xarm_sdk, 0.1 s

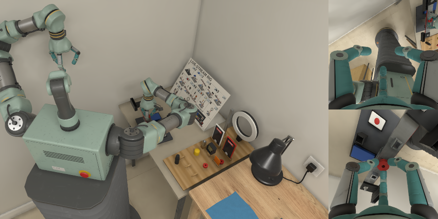R 508 -189 155, 0 0 -100, -55 84 0, 25, tips 0 -20 145, 18 10 146, -17 11 146. L 364 171 571, -1 0 -100, 69 -72 -1, 59, tips 0 38 139, 32 -19 139, -32 -19 139. Base. Camera -520 -392 1340, 68 7 -73, 17 -98 6
right.set_servo_cartesian([507.9, -189.0, 155.4, -180.0, -0.2, -146.8])
right.set_gripper_position(147)
right.move_thumb(0.0, -20.0, 145.4)
right.move_index(18.0, 9.9, 145.9)
right.move_middle(-17.3, 10.6, 145.8)
left.set_servo_cartesian([363.8, 171.0, 571.1, -179.7, 0.5, 43.7])
left.set_gripper_position(353)
left.move_thumb(0.0, 37.6, 139.4)
left.move_index(32.2, -19.3, 138.6)
left.move_middle(-32.2, -19.0, 139.4)
base.move(0.0, 0.0, 0.0)

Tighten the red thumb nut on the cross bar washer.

right.set_servo_cartesian([508.0, -188.9, 156.1, -180.0, -0.2, -177.0])
right.set_gripper_position(57)
right.move_thumb(0.0, -14.5, 143.3)
right.move_index(10.2, 5.9, 142.1)
right.move_middle(-11.3, 5.9, 142.7)
left.set_servo_cartesian([363.8, 170.6, 571.1, -179.7, 0.5, 43.7])
left.set_gripper_position(355)
left.move_thumb(0.0, 37.7, 139.6)
left.move_index(32.5, -19.4, 138.7)
left.move_middle(-32.0, -19.2, 139.5)
base.move(0.1, -0.1, 0.0)
